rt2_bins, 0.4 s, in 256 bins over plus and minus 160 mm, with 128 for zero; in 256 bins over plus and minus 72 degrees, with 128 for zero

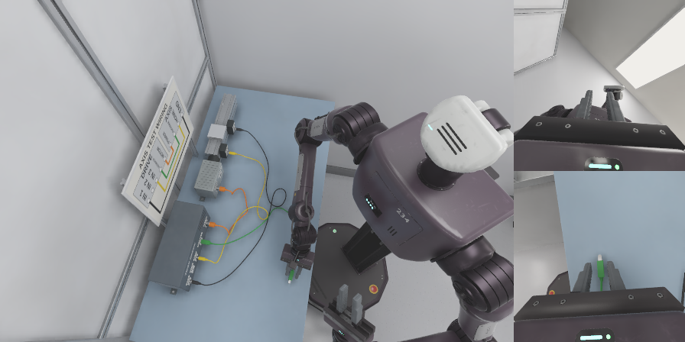R 352 -32 906, 37 34 -87, 68 -74 0, 27. L 328 118 1395, -21 -51 83, -30 84 45, 24. Base. Camera 510 94 2149, -18 -41 -90, -88 47 -4

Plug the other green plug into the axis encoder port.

0 128 128 126 128 128 128 192 128 128 128 128 128 128 199 128 128 128
